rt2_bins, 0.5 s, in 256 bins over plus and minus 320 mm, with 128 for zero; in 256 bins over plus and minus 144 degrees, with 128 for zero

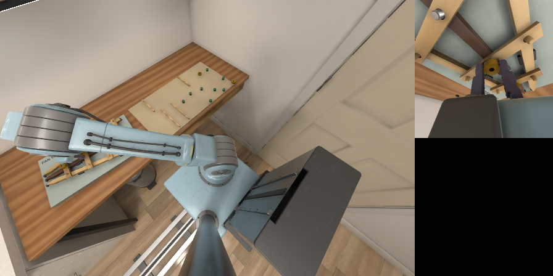R 564 380 936, 0 0 -100, -81 59 0, 25. Base. Camera -17 139 1546, 30 -32 -90, -72 -69 0

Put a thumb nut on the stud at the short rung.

0 127 127 128 128 128 116 254 128 128 128
